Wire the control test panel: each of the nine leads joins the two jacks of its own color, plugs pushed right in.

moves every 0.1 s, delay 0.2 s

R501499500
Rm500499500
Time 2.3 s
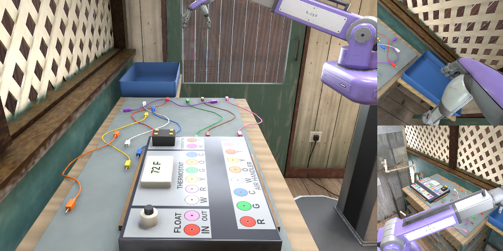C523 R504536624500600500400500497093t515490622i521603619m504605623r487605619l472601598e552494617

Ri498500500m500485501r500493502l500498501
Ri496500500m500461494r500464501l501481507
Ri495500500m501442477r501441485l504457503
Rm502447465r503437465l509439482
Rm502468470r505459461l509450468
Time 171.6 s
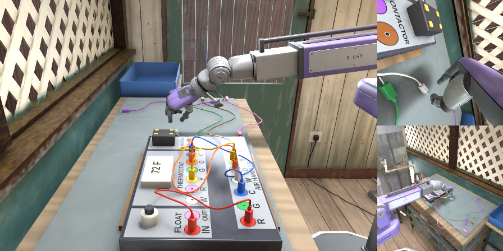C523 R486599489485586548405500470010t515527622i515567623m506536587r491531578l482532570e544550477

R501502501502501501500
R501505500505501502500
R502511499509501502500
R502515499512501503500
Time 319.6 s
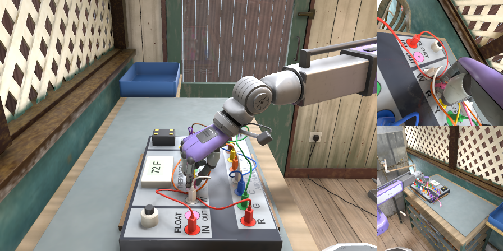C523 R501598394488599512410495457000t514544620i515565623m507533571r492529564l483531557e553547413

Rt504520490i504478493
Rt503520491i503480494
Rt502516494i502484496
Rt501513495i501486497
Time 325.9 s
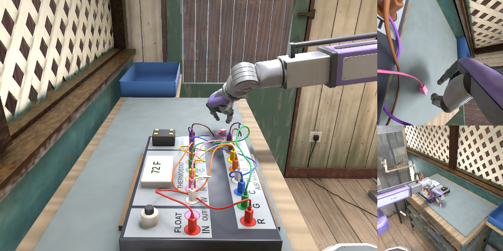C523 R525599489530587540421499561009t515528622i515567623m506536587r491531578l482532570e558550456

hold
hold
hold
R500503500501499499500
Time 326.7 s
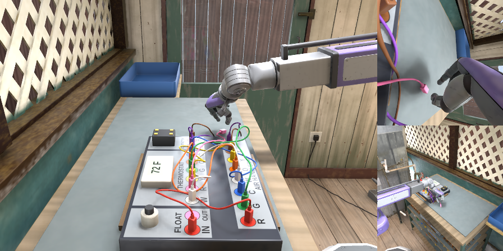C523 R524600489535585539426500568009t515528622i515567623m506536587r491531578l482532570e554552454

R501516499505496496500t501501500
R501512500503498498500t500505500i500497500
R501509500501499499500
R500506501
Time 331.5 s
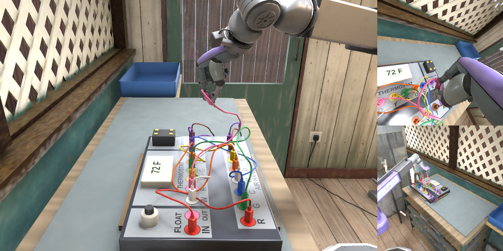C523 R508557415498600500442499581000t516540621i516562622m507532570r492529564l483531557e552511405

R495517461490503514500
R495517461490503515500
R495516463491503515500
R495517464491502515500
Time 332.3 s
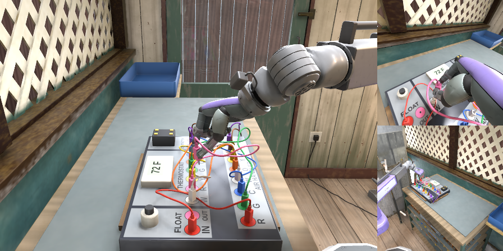C523 R502572380458587475448499586000t516540621i516562622m507532570r492529564l483531557e561531385

R499527491497501505500
R500528496498500503500
R500523499
R501517500500500500500
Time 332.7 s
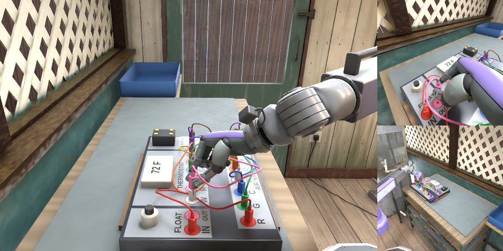C523 R500583372447579470450500587000t516540621i516562622m507532570r492529564l483531557e563544379

R501510501
R501505501t504515493
hold
hold
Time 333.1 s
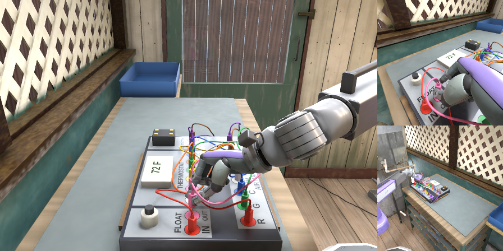C523 R500592371446579469450500587000t516540621i516562622m507532570r492529564l483531557e564552379

hold
hold
hold
hold
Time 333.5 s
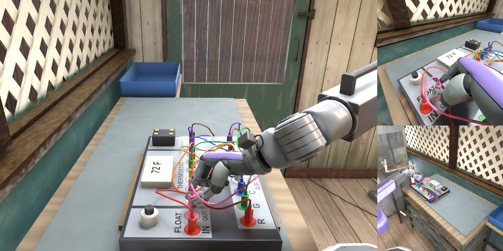C523 R500592371446579469450500587000t517540621i516563622m507532570r492529564l483531557e564552379

R501498502
hold
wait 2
R500502500
R501505499500500499500
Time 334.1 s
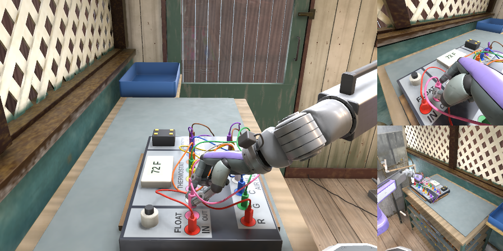C523 R500592371446579469450500587000t517540621i516563622m507532570r492529564l483531557e564552379

R501506500t501515494
R501504501501500499500
R499502500504500493500
R499501499507500486500
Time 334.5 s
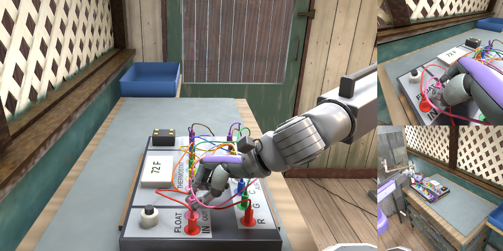C523 R500595371447579470450500587000t517540621i516563622m507532570r492529564l483531557e563553378

R498501499509500483500
R498501499510500482500
R497502499510500482500
R498502499509500483500
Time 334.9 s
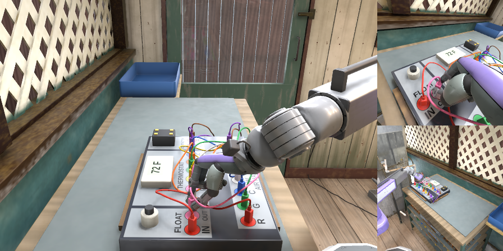C523 R500595371463590479450500587000t518541621i517563622m507532570r492529564l483531557e557549375

R498501500506500489500t499514494
hold
hold
hold
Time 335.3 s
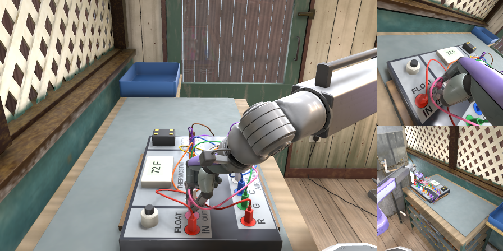C523 R500595370481597489450500587000t519541621i516563622m507532570r492529564l483531557e547545369

R502502501501496500500t498514494
R502504502503491501500t499522489i504475492m500500501l501500501
R502506502503489501500t501529483i506467486
R501508502502489501500i506466486
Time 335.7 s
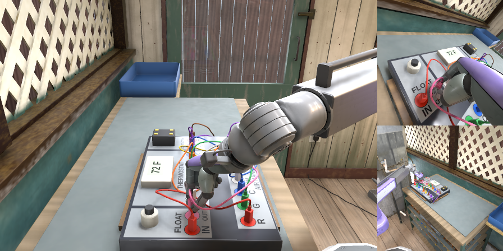C523 R500595370481598489447499585000t518541621i516563622m507532570r492529564l483531557e547545369

R501509502501489501500t501530482
R501510502501489501500m500500499
R500510502501489500500
R500510502500490500500
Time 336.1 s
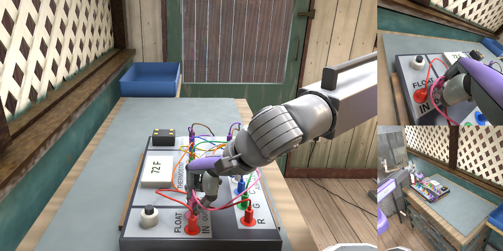C523 R500597370481597489434496575000t519541621i516562622m507532571r492529564l483531557e551548372

R500508502500490500500
R500506502500490500500
R500501502500493500500t504531482i506470485
Rt507528485i505473485
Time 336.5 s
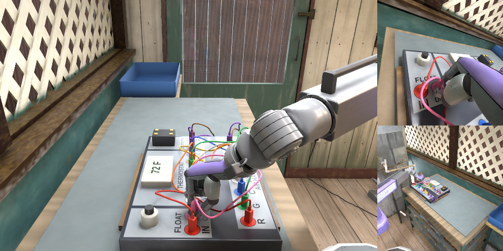C523 R500600371483598487423495564000t514547618i518552620m507532570r492529564l483531557e553550376

Rt508527486
Rt509527485
Rt509528485i505473485
Rt510528484
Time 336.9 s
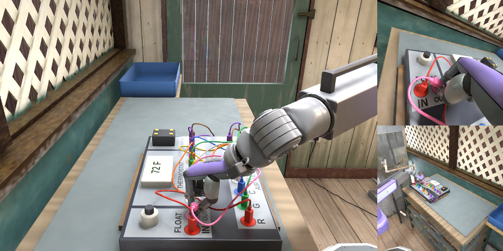C523 R500600371483598486421495561000t510549618i518552620m506533570r492529564l483531557e554551378

R501499501499499499500t509525487i504476488
R502498502498497498500t509521490i503481491
R503497503498495497500t508518493i502485493l501500500
R504496503498491497500t508512497i501493497r499500498
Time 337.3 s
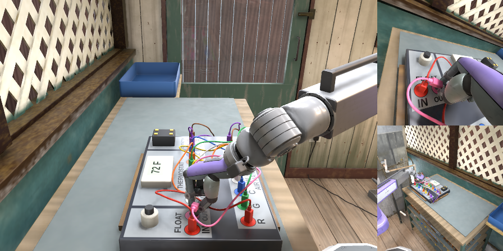C523 R500600371485598484419497559000t509549619i518549619m506533571r492529564l483531557e554550379

R505496502498486498500
R507496501499484500500t507514496i500492497m501499498
R506497500500485500500t507516494i501491496l500500501
R504499500500491500500t507516494r500500499
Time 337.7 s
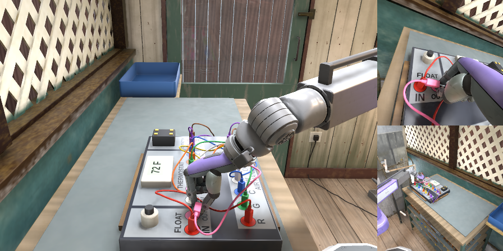C523 R502599371490598481411500546000t510547621i519550619m506534572r492529564l483531556e554548384

Rt507516494
R501499501i500492497
Rt506514495i500492497m501499499
R501499501t506507498i500497499m501499501r500500502l501500502
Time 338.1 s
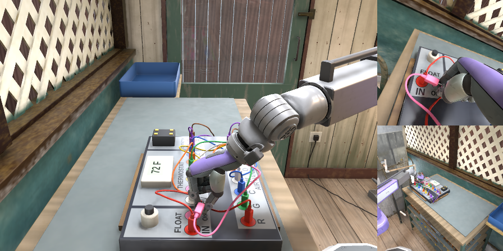C523 R504599371492598480407500536000t510547621i519550619m506534572r492529564l483531556e556548387

Rt506492500i498509502m501500505r499501507l500500505
R502498500t505481501i497518504m500501509r499502513l500501509
R503498500t505481500i498519503l499502512
Ri498512501m500503508r500502508l500502511
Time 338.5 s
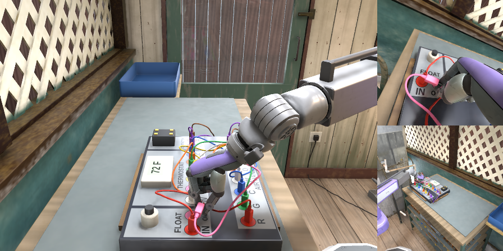C523 R504599371492598480407500536000t512543621i518554621m507534573r492529568l483531559e556548387

R502498501t500493500i499505500m500502507r500501503l499502509
R502498500m500501506l500502506
hold
Rl501500499
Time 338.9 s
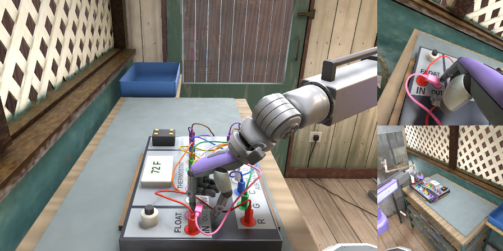C523 R504598371492598480407500536012t515526622i515569623m507536584r491532579l482533572e557548387

R501499501
hold
hold
R499496500504497499500t500501500
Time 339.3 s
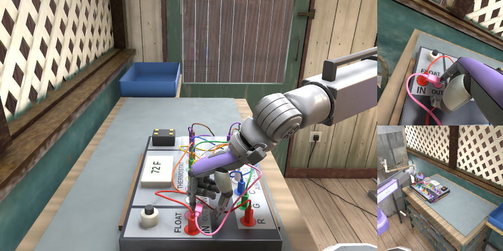C523 R505598370492598480407500536013t515525622i515570623m506536587r491531579l481533572e557548387

R497494499509494497500t500505499i500499500r500500499l501500499
R495492497512493496500t502516496i502487498m500499497r500499496l501499497
R495492496514493496500t501500500i500501500m499500500r500500499l501500500
R496493495516494496500t501506498i501495499m500500499l501500500
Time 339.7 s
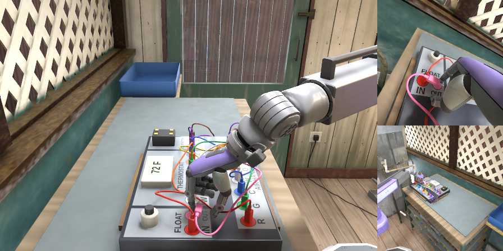C523 R504597370496599488405500531010t515527622i515569623m506536587r491531578l482533571e556546385

R498494494517496495500t499492502i499506501m500501502r500500502
R499495494518497496500
R499495494518497496500i499504501m500500501l500500501
R499495493518497496500
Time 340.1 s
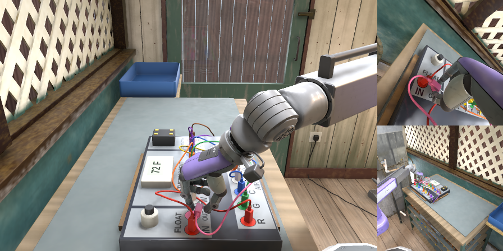C523 R502595368503599515403499523008t515529621i516567623m506537587r492531578l482532570e550543372

R499496493518498496500
R500499493518499496500t500499500
R499500493517499496500
R500501493515500496500
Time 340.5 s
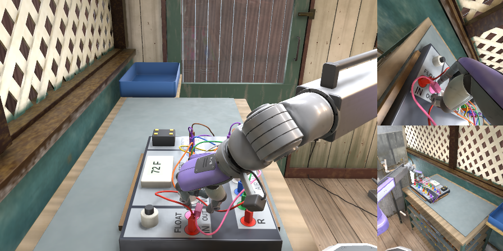C523 R502593366507592538402499520011t515527622i515569623m506536587r492531579l482532571e547544362

R500501495512500497500
R500500498507500499500
hold
hold
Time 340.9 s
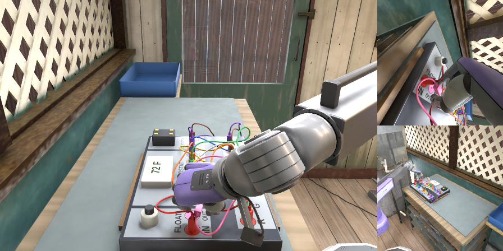C523 R501594364511582556402500520011t515526622i515569623m506536587r492531579l482532571e543548351

Rt500502500i500496500
Rt500505500i500493499
R501498501i501494499
Rt500505500i501495499
Rt500504500i500499500
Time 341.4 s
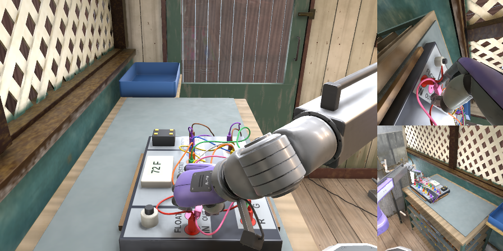C523 R501594364511582556402500520007t515529622i515565623m506536587r492531579l482532571e543548350

Rt500504500i500502500
Rt500504500
Rt500504500i500499500
Rt500504500i500501500
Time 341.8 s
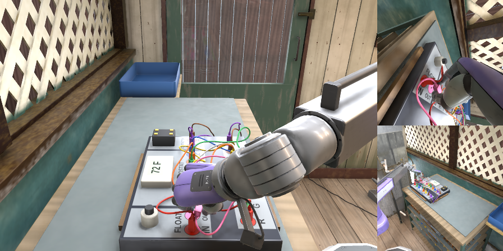C523 R501593364511582556402500520001t515534622i516564622m506536587r492531579l482532571e543548350

Rt500504500
Rt500504500i500499500
Rt500504500i500501500
Rt500499500
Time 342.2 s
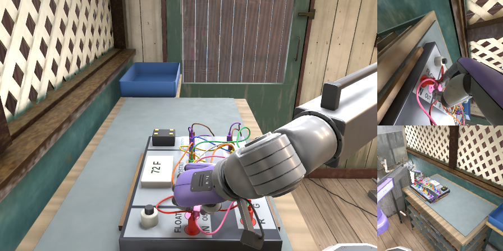C523 R502593364511582556402500520000t515538622i516565622m506536587r492531579l482532571e543548350

Ri500498500
Ri500499500
hold
Ri500498500
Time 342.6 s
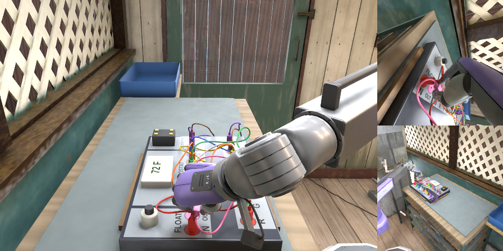C523 R501594364511582556402500520000t515537622i515565623m506536587r492531579l482532571e543548350

Ri501496499
Ri501495499
Ri500497500
Rt501504498i500499500m500500499r500500499l501500500
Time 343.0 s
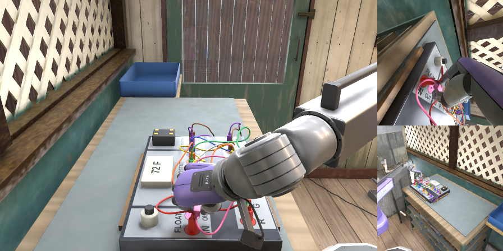C523 R501593364511582556402500520000t515537622i516564622m506536587r492531579l482532571e543548350

Rt501509496i501495499m500499496r500499497l501500497
Rt501513495i501490498m500498496r500499496l502499496
Rt501513496i501489498m500498496r500499496
Rm500498496r500499496l502499496
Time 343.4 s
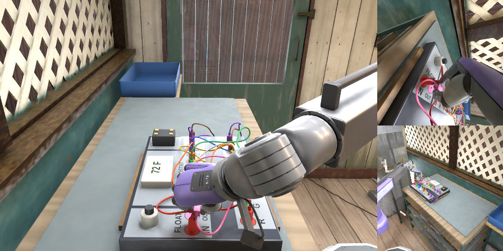C523 R501593364511582556402500520000t515539621i516563622m506536585r492531577l482532569e543548350

Ri502489498m500498496r500499496l502499496
Rt502513495i502489497m501498496r500499496
Rm501499496r500499496l501499496
Rm501499496r500499496
